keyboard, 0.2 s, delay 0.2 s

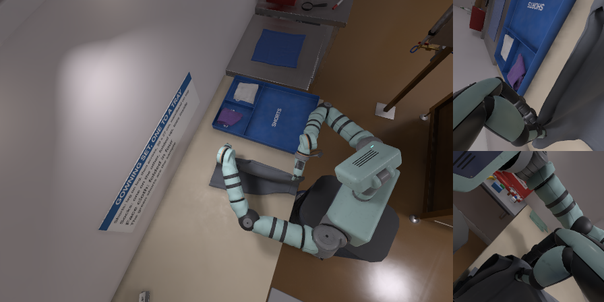R 237 1069 287, -12 96 -25, -40 -28 -87, 0, tips 12 27 105, 18 40 105, 3 40 106. L -117 1059 427, -40 92 -3, -28 -15 -95, 0, tips 12 -17 104, 16 -26 98, 5 -29 99. Base. Camera 1213, -9 92 39, 100 10 0

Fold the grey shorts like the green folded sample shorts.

R> s1 L> s1
